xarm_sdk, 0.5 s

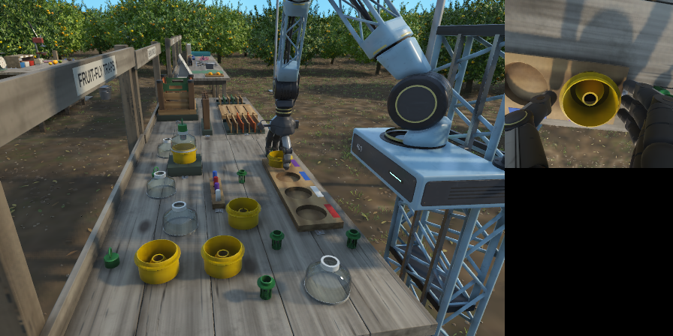R 328 -426 50, 1 0 -100, 14 -99 0, 117, tips 0 -71 176, 30 68 178, 0 69 178, -30 68 178. Base. Camera 570 778 518, -10 -92 -39, -99 10 1
arm.set_servo_cartesian([328.1, -426.3, 50.5, 179.9, -0.6, 8.1])
arm.set_gripper_position(651)
arm.move_thumb(0.0, -70.6, 176.0)
arm.move_index(30.3, 68.2, 178.3)
arm.move_middle(0.0, 69.3, 178.3)
arm.move_ring(-30.3, 68.1, 178.1)
base.move(0.0, 0.0, 0.0)

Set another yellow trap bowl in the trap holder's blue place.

arm.set_servo_cartesian([340.7, -409.3, 109.8, 179.8, -0.7, 9.6])
arm.set_gripper_position(649)
arm.move_thumb(0.0, -71.2, 175.9)
arm.move_index(30.3, 68.6, 178.2)
arm.move_middle(0.0, 68.9, 178.3)
arm.move_ring(-30.3, 68.0, 178.0)
